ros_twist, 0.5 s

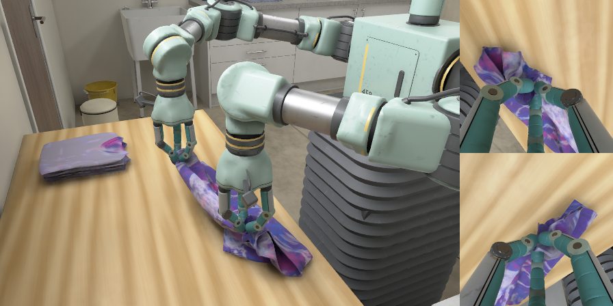R 583 -90 101, -1 0 -100, -98 -19 1, 3, tips 0 -5 148, 11 5 147, -10 8 148. L 533 181 95, 0 0 -100, 98 19 0, 3, tips 0 5 147, 11 -6 145, -9 -7 147. Base. Camera 731 632 509, -31 -82 -49, -93 36 0

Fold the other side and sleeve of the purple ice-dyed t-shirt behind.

right_twist: {linear: {x: -0.106, y: -0.021, z: 0.091}, angular: {x: 0.00, y: 0.00, z: 0.00}}
right_gripper: {position: 0.026}
right_thumb: {thumb_x: 0.000, thumb_y: 0.000, thumb_z: 0.000}
right_index: {index_x: 0.000, index_y: 0.000, index_z: 0.000}
right_middle: {middle_x: 0.000, middle_y: 0.000, middle_z: 0.000}
left_twist: {linear: {x: -0.103, y: -0.020, z: 0.087}, angular: {x: 0.00, y: 0.00, z: 0.00}}
left_gripper: {position: 0.020}
left_thumb: {thumb_x: 0.000, thumb_y: 0.000, thumb_z: 0.000}
left_index: {index_x: 0.000, index_y: 0.000, index_z: 0.000}
left_middle: {middle_x: 0.000, middle_y: 0.000, middle_z: 0.000}
cmd_vel: {linear: {x: 0.000, y: 0.000}, angular: {z: 0.000}}
